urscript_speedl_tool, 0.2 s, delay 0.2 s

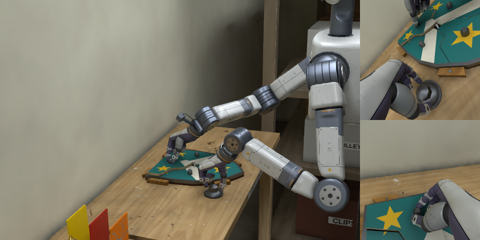R -61 749 1682, -37 89 -27, -54 3 84, 5, tips 16 32 125, 16 61 126, 6 44 68, -10 41 60, -21 40 54. L 87 760 1472, 0 100 0, 80 0 -60, 29, tips 15 -16 125, 15 -75 125, 7 -44 74, -10 -40 66, -21 -39 59. Camera 791, -1 33 94, 100 3 0

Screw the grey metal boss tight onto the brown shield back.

speedl(in_tool([-0.009, 0.001, 0.013, 0.00, 0.00, 0.00]), a=5) # right
rq_move(255) # right
set_thumb([0.000, 0.000, 0.000]) # right
set_index([0.000, 0.000, 0.000]) # right
set_middle([0.000, 0.000, 0.000]) # right
set_ring([0.000, 0.000, 0.000]) # right
set_little([0.000, 0.000, 0.000]) # right
speedl(in_tool([0.000, 0.000, 0.000, 0.00, 0.00, 0.00]), a=5) # left
rq_move(204) # left
set_thumb([0.000, -0.014, 0.000]) # left
set_index([0.000, 0.014, 0.000]) # left
set_middle([0.000, 0.000, 0.000]) # left
set_ring([0.000, 0.000, 0.000]) # left
set_little([0.000, 0.000, 0.000]) # left
